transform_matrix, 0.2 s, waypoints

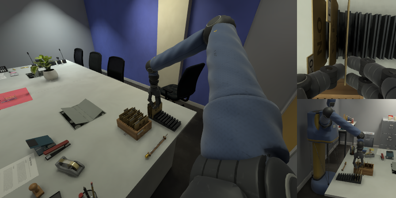R 699 -704 903, -4 0 -100, -99 -9 4, 0, tips 0 -13 177, 15 9 179, -15 9 179. Base. Head -44 31. Camera 120 -72 1489, 61 -60 -52, -70 -72 0
matrix: 0.090 -0.995 -0.043 0.699 -0.996 -0.090 -0.003 -0.704 -0.001 0.043 -0.999 0.903; gripper: 0.000; thumb: 0.000 -0.013 0.177; index: 0.015 0.009 0.179; middle: -0.015 0.009 0.179
base: 0.000 0.000 0.000
head: -0.773 0.536

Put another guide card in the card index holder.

matrix: 0.090 -0.995 -0.043 0.699 -0.996 -0.090 -0.003 -0.703 -0.001 0.043 -0.999 0.904; thumb: 0.000 0.007 0.166; index: 0.015 -0.007 0.171; middle: -0.015 -0.006 0.170
head: -0.772 0.536
